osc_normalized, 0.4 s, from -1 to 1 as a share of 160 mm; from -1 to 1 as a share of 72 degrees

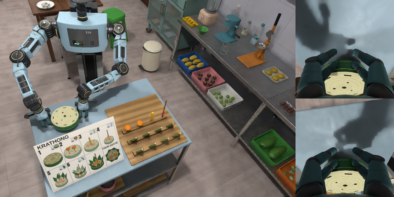R 576 -225 857, -5 18 -98, -96 -26 0, 36, tips 19 -26 131, 19 26 131, -19 26 131, -19 -26 131. L 521 -22 856, 5 -17 -98, 96 26 0, 36, tips 19 26 131, 19 -26 131, -19 -26 131, -19 26 131. Base. Camera 1438 177 2076, -64 16 -75, 12 99 11

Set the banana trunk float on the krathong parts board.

[0.000, -0.004, -0.001, 0.000, 0.000, 0.000, 0.35, 0.000, 0.000, 0.000, 0.000, 0.000, 0.000, 0.000, 0.000, 0.000, 0.000, 0.000, 0.000, 0.000, -0.004, 0.000, 0.000, 0.000, 0.000, 0.37, 0.000, 0.000, 0.000, 0.000, 0.000, 0.000, 0.000, 0.000, 0.000, 0.000, 0.000, 0.000, -0.001, 0.019, 0.009]
